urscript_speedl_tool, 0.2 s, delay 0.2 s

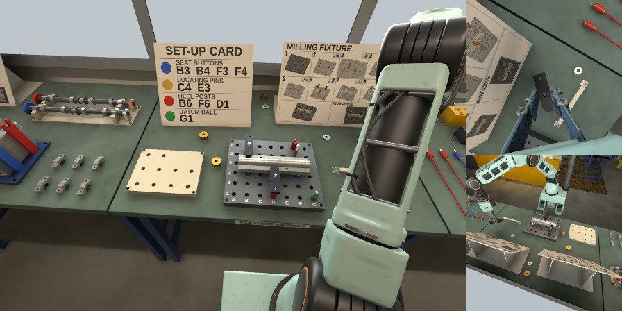R 492 509 561, 1 100 1, 63 0 -78, 28. Base. Camera 625, 0 77 63, 100 0 0

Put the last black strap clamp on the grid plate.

speedl(in_tool([-0.193, -0.125, -0.026, 0.00, 0.00, -0.63]), a=5)
rq_move(218)
set_base([0.000, 0.000, 0.00])
